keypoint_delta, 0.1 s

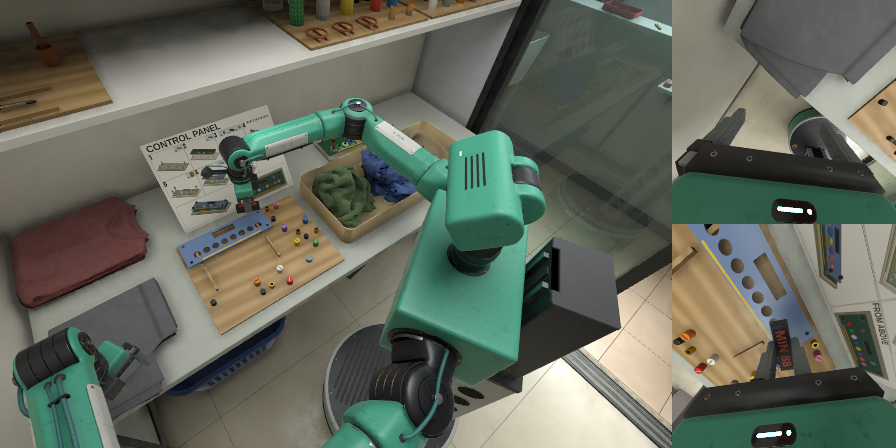R -228 783 678, 0 100 0, -29 1 96, 21. L -379 732 139, -1 100 1, 41 0 91, 110. Base. Camera 1752, 5 78 62, 100 -6 0

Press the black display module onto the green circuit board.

R518500555495500522506499481 L500500500
